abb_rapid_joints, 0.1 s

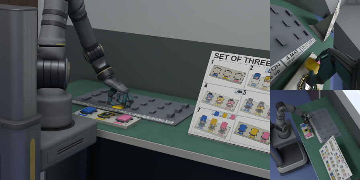R joints -37 9 -32 137 -46 48 129, 352 -77 34, 1 0 -100, 4 -100 0, 21, tips 14 16 91, 14 61 91, 5 38 53. Torso joints 485. Base. Camera -993 -824 503, 86 44 -25, 47 -88 6
MoveAbsJ [-37.1,8.8,-31.9,137.1,-46.4,47.9,129.0], vmax, fine, tool0;
g_MoveTo 21.1;
Set_thumb [13.6,15.7,90.8];
Set_index [13.9,61.2,91.3];
Set_middle [5.3,37.6,53.1];
Set_torso [485.2];
Set_base [0.0,0.0,0.0];

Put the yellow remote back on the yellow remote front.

MoveAbsJ [-41.9,7.0,-28.2,140.8,-43.5,52.3,137.0], vmax, fine, tool0;
g_MoveTo 5.7;
Set_thumb [13.2,18.7,89.2];
Set_index [14.8,55.7,89.6];
Set_middle [5.4,37.6,53.0];
